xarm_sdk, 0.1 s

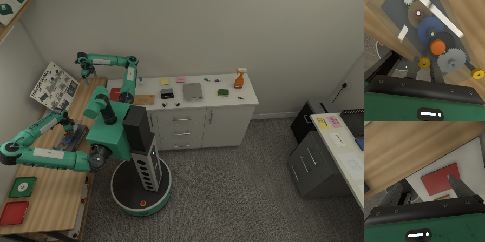R 457 -463 214, 0 0 -100, -8 -100 0, 110. L 397 14 139, 1 0 -100, 67 -74 0, 26. Base. Camera -552 720 1406, 13 -60 -79, -98 -20 0
right.set_servo_cartesian([457.2, -462.9, 213.9, -179.9, -0.3, -4.4])
right.set_gripper_position(850)
left.set_servo_cartesian([397.5, 13.9, 138.7, 179.8, -0.5, 42.3])
left.set_gripper_position(204)
base.move(0.0, 0.0, 0.0)

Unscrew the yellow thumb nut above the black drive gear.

right.set_servo_cartesian([456.9, -463.0, 214.0, -179.9, -0.3, -4.4])
left.set_servo_cartesian([396.4, 13.3, 138.0, 179.5, -0.3, 41.9])
left.set_gripper_position(281)
base.move(0.0, -0.1, 0.0)
